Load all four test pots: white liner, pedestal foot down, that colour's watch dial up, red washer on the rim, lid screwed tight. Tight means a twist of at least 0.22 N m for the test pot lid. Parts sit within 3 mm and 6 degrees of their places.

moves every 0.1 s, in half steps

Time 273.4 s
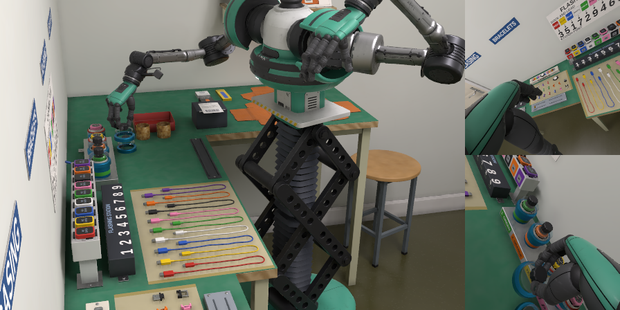C523 R415675727500600501434501424023t516527624i524564625m506564625r490541557l478541551e486633807 L554587575501600501588499548096t515512623i521394624m504394625r487393622l472396602e633591617

R478464496498462500500t501516495r500501499
R474468495500460500500
R471474493500460500500
R465478492500460500500r499501499
R463486490500460500500
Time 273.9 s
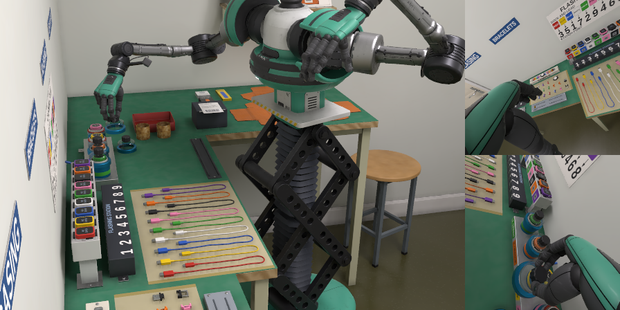C523 R408667725500600501465501406023t515526624i524564625m506564625r490542556l478542551e477630802 L554587575501600501588499548096t515512623i521394624m504394625r487393622l472396602e633591617

R461490490500460500500
R461496490500460500500
R461500492500460500500
R461504492500460500500
R463508492500462500500
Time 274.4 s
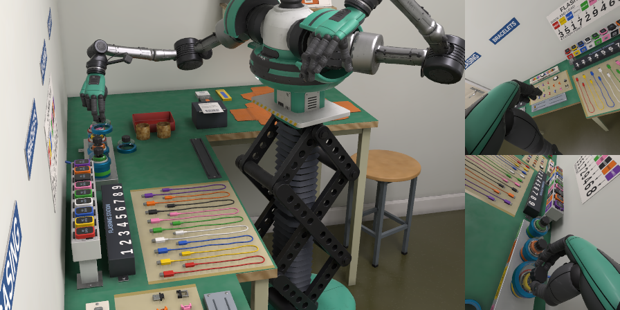C523 R397667723501600501500501400023t515526624i524564625m506564625r489543556l478542551e465631787 L554587575501600501588499548096t515512623i521394624m504394625r487393622l472396602e633591617

R473516491500468502500
R484524494500474502500
R494518499500484500500
hold
hold
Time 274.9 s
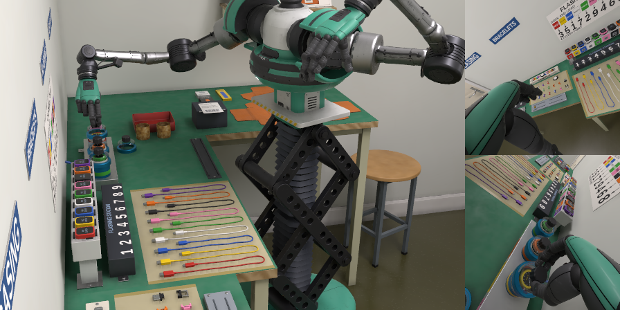C523 R393671722501600500519500402023t515526624i524564625m506564625r489543556l478542551e460630778 L554587575501600501588499548096t515512623i521394624m504394625r487393622l472396602e633591617

hold
R498508500
R498518500
R498522500
R500516500500508502500
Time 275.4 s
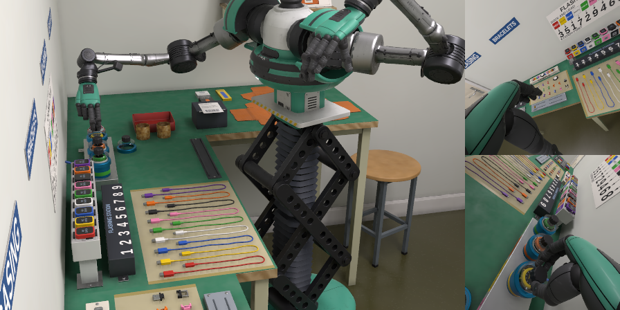C523 R393674722501600500519500402023t515526624i524564625m506564625r489543556l478542551e460631778 L554587575501600501588499548096t515512623i521394624m504394625r487393622l472396602e633591617

R498508500500546502500
R498502502502588502500
R498502502500610500500
R498502502500614500500t500516496
R498502502500614500500e546532525
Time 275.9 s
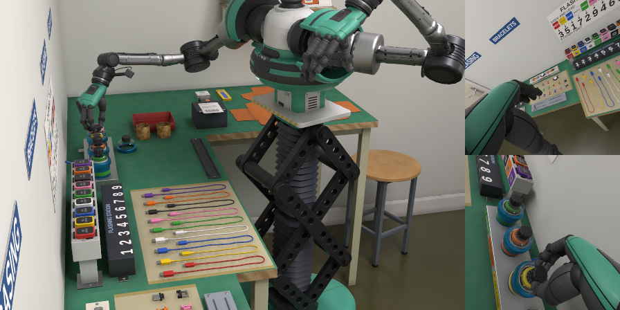C523 R393675722501600501450501413022t515526624i524564625m506564625r489543556l478542551e470634791 L554587575500600501588499548096t515512623i521394624m504394625r487393622l472396602e633591617

R498502502500616502500
R498502502500618502500
R498502502502618500500
R498502504502618500500
R498502504502618500500
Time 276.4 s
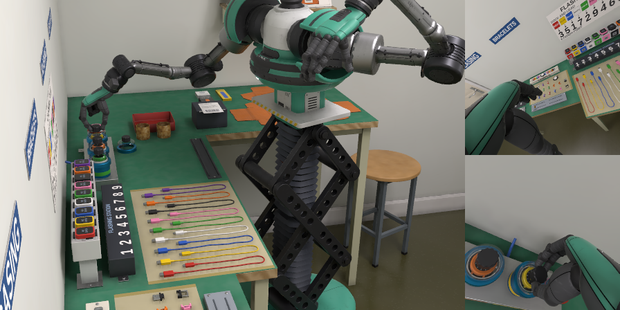C523 R392675722500600499400501509023t514526624i524563625m506564625r489543556l478542551e475645783 L554587575501600501588499548096t515512623i521394624m504394625r487393622l472396602e633591617

R500502504502618500500
R500500504502614500500
R500500502502592500500
R502500502502568500500
R502500502502554500500
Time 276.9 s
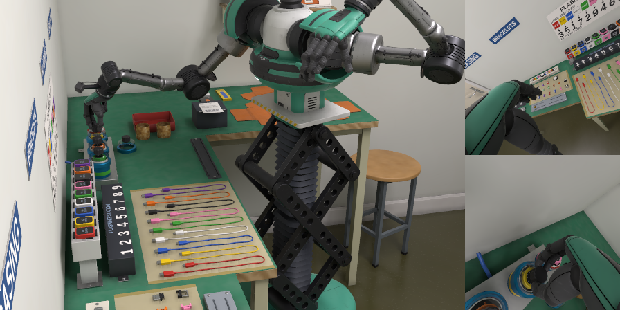C523 R392675723500600499439501579023t514526624i524563625m506564625r489543556l478542551e470649760 L554587574501600501588499548096t515512623i521394624m504394625r487393622l472396602e633591617

R500498502502550500500e492494439
R500498500500542500500t502517496e510506421
R502500500500524500500
hold
Re503502494
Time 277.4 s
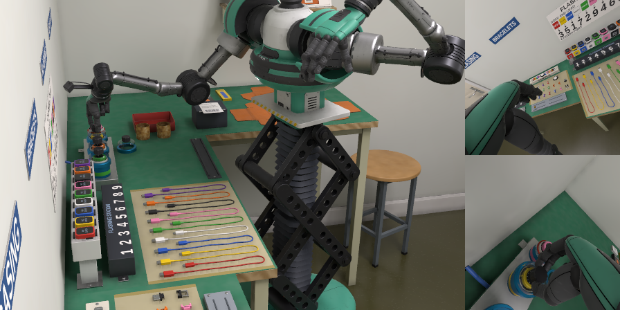C523 R392675723500600499460500592023t514526624i524563625m506564625r489543556l478542551e471649747 L554587574501600501588499548096t515512623i521394624m504394625r487393622l472396602e633591617

hold
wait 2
Rt502510498i499495499m500496499
Rt500502500i500499500m500499500
Rt500499500i500501500m500501500
R500500502500492500500t500499500i500501500m500501500
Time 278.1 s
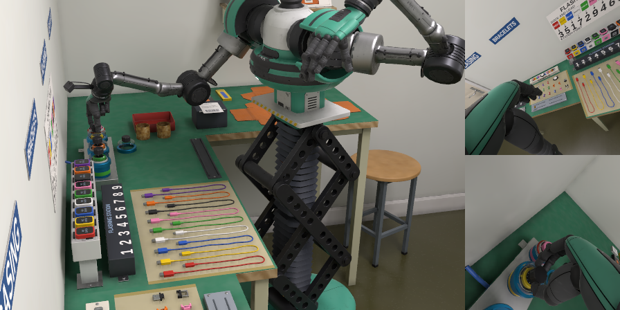C523 R392675723500600500459500591026t514524625i524565625m506565625r489543556l478542551e471649746 L554587575501600501588499548096t515512623i521394624m504394625r487393622l472396602e633591617

R500502500500456500500t500498500i500502500m500502500
R500500500500414500500t500498500i500503500m500503500
R502500500500392500500t500493500i500508500m500508500r500499502l500499502
R502498500498388500500t500489500i500513500m500513500r500499503l500499503
R502498498498386500500t501487500i499515500m500515500r500498507l501498506e524496605
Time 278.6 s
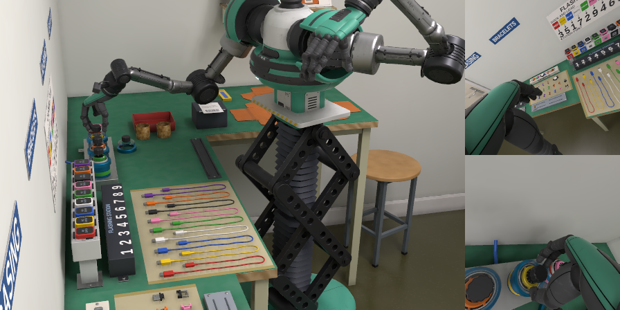C523 R393675723501600500410501544040t514518625i524573625m506573625r490542557l478541552e477654764 L554587575501600501588499548096t515512623i521394624m504394625r487393622l472396602e633591617

R500498498498386500500t501492500l501500504
R500498500498386500500r500500503l501500502
R498498502498386500500i500502500r500500502l500500502
R498496502496386500500r500500502
R498498502496388500500m501500500
